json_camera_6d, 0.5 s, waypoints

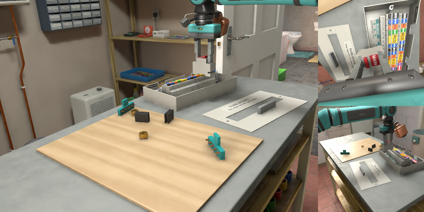R 165 -174 1039, 5 94 35, -71 -21 67, 42. Base. Camera 377, -6 -93 -35
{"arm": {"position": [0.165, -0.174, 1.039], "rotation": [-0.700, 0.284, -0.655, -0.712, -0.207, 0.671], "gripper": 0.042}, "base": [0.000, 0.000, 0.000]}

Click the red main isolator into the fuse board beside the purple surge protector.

{"arm": {"position": [0.224, -0.217, 1.198], "rotation": [-0.764, 0.267, -0.588, -0.643, -0.234, 0.729], "gripper": 0.033}, "base": [0.000, 0.000, 0.000]}
